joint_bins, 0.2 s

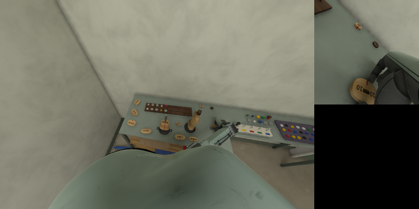R joints 98 35 48 24 -52 -56, 54 -703 9, -13 -9 -99, 57 -82 0, 28, tips 21 24 133, 21 88 134, 8 54 75, -14 52 68. Torso joints 695. Base. Head -40 54. Camera 87 -47 886, 46 -38 -81, -64 -77 0

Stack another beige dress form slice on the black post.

128 128 130 127 126 129 55 128 128 128 128 128 128 128 128 128 128 128 128 128 128 128 128 128 128
